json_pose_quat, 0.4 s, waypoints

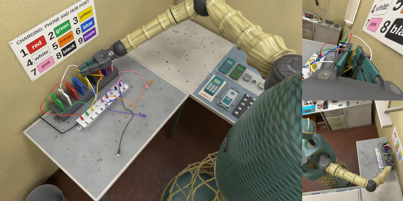R 883 -267 191, 53 84 -11, 85 -52 5, 12. Camera 382 350 1117, 11 -52 -84, -94 -32 7
{"arm": {"position": [0.883, -0.267, 0.191], "rotation": [0.310, -0.641, -0.378, -0.593], "gripper": 0.012}}

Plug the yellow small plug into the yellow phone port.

{"arm": {"position": [0.881, -0.271, 0.188], "rotation": [0.300, -0.656, -0.386, -0.575], "gripper": 0.009}}
